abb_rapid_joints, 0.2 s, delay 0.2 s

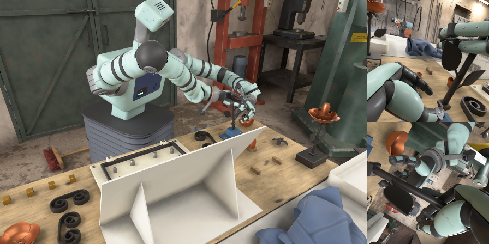R joints 132 38 -114 117 15 -61 71, 567 82 159, 95 7 -30, -5 100 5, 0, tips 12 35 104, 18 43 105, 3 41 105. L joints 53 62 -39 100 137 -44 19, 543 108 78, -33 -82 -46, -90 42 -10, 14, tips 13 -20 104, 13 -58 105, 5 -37 61. Torso joints 138. Base. Camera 891 -830 576, -49 73 -47, 83 56 1
T_ROB_R: MoveAbsJ [131.5,38.0,-114.5,116.6,15.0,-60.8,70.9], vmax, fine, tool0;
T_ROB_R: g_MoveTo 0.0;
T_ROB_R: Set_thumb [11.9,35.2,104.4];
T_ROB_R: Set_index [18.1,42.7,105.2];
T_ROB_R: Set_middle [3.2,41.3,104.8];
T_ROB_L: MoveAbsJ [53.3,62.3,-38.7,99.7,137.4,-43.9,19.1], vmax, fine, tool0;
T_ROB_L: g_MoveTo 14.5;
T_ROB_L: Set_thumb [13.1,-20.1,104.2];
T_ROB_L: Set_index [12.9,-57.9,105.1];
T_ROB_L: Set_middle [5.2,-36.5,61.5];
Set_torso [138.1];
Set_base [0.0,0.0,0.0];

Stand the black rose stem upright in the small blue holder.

T_ROB_R: MoveAbsJ [131.5,38.0,-114.5,116.5,14.9,-60.7,70.9], vmax, fine, tool0;
T_ROB_R: Set_thumb [12.6,38.8,103.6];
T_ROB_R: Set_index [17.6,39.7,104.9];
T_ROB_R: Set_middle [3.2,40.2,105.0];
T_ROB_L: MoveAbsJ [54.6,64.3,-43.7,105.5,126.6,-33.3,25.2], vmax, fine, tool0;
T_ROB_L: g_MoveTo 10.6;
T_ROB_L: Set_thumb [12.8,-24.0,103.6];
T_ROB_L: Set_index [13.0,-53.0,104.5];
T_ROB_L: Set_middle [5.2,-36.5,61.4];
Set_base [-0.1,-0.2,0.0];
